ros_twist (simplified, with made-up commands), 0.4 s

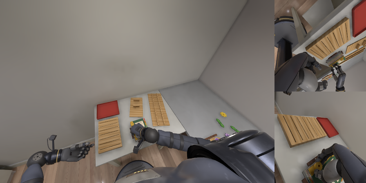R 333 -82 73, 0 0 -100, 88 47 0, 17, tips 15 31 124, 24 62 125, 6 63 125, -10 43 56, -22 42 51. L 345 201 152, 0 -99 17, 0 17 99, 19, tips 15 -23 124, 15 -71 125, 7 -43 74, -10 -40 66, -21 -39 59. Base. Camera 126 -25 771, 64 -21 -74, -31 -95 0

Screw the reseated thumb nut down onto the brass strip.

right_twist: {linear: {x: 0.002, y: 0.002, z: 0.000}, angular: {x: 0.00, y: 0.00, z: -1.38}}
right_gripper: {position: 0.002}
right_thumb: {thumb_x: 0.000, thumb_y: 0.000, thumb_z: 0.000}
right_index: {index_x: 0.000, index_y: 0.000, index_z: 0.000}
right_middle: {middle_x: 0.000, middle_y: 0.000, middle_z: 0.000}
right_ring: {ring_x: 0.000, ring_y: 0.000, ring_z: 0.000}
right_little: {little_x: 0.000, little_y: 0.000, little_z: 0.000}
left_twist: {linear: {x: 0.000, y: 0.000, z: 0.000}, angular: {x: 0.00, y: 0.00, z: 0.00}}
left_gripper: {position: 0.019}
left_thumb: {thumb_x: 0.000, thumb_y: 0.000, thumb_z: 0.000}
left_index: {index_x: 0.000, index_y: 0.000, index_z: 0.000}
left_middle: {middle_x: 0.000, middle_y: 0.000, middle_z: 0.000}
left_ring: {ring_x: 0.000, ring_y: 0.000, ring_z: 0.000}
left_little: {little_x: 0.000, little_y: 0.000, little_z: 0.000}
cmd_vel: {linear: {x: 0.000, y: 0.000}, angular: {z: 0.000}}
